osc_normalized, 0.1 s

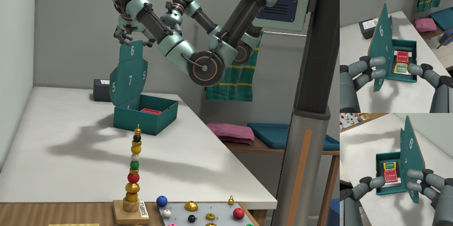R 471 -125 1104, 11 73 -67, 99 -10 5, 36, tips 0 -27 129, 12 26 131, -12 26 130. L 475 111 1104, 8 -73 -67, -100 -7 -5, 35, tips 0 27 130, 12 -25 131, -12 -25 131. Base. Camera -26 1445 1270, 25 -93 -27, -95 -29 11

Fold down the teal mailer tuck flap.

[0.118, 0.094, 0.015, 0.005, 0.029, 0.039, 0.43, 0.000, 0.000, 0.000, 0.000, 0.000, 0.000, 0.000, 0.000, 0.000, 0.113, -0.096, 0.016, -0.011, 0.031, -0.033, 0.44, 0.000, 0.000, 0.000, 0.000, 0.000, 0.000, 0.000, 0.000, 0.000, 0.000, 0.000, 0.000]
